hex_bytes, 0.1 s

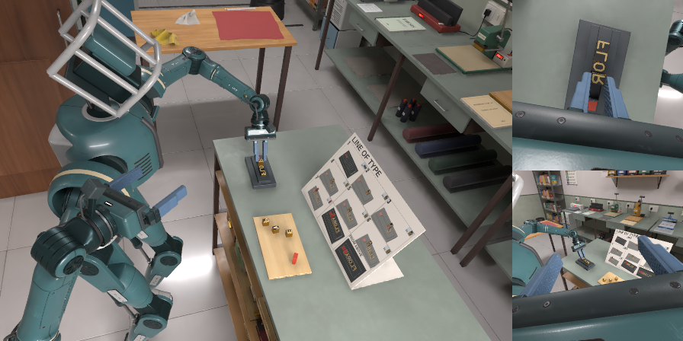R -138 559 508, 57 7 82, 81 -22 -55, 110. L 110 1014 1086, 10 90 -43, -98 1 -21, 20. Base. Camera 1083, 7 71 71, 100 -9 0

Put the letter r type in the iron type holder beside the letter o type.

8008008008008008000007EE800818800800800FFE800800800
